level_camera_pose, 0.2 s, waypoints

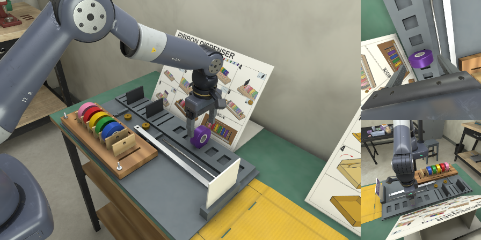R 73 540 662, 0 100 0, -72 0 -69, 86. Base. Camera 637, 1 61 79, 100 -1 0
R518635416500600500428500431086 B500500500

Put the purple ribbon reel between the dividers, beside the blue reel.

R518635415
